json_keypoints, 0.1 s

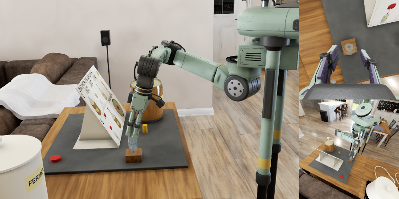R 547 306 138, 25 6 -97, 26 -96 0, 59. Base. Camera -61 1311 633, 45 -84 -31, -89 -46 -4
{"arm": {"points": [516.7, 298.2, 254.3, 536.2, 343.9, 138.1, 556.9, 267.8, 138.4]}, "base": [0.0, 0.0, 0.000]}

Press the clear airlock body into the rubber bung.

{"arm": {"points": [523.3, 299.7, 229.6, 542.8, 345.5, 113.5, 563.6, 269.3, 113.8]}, "base": [-0.1, -0.1, 0.000]}
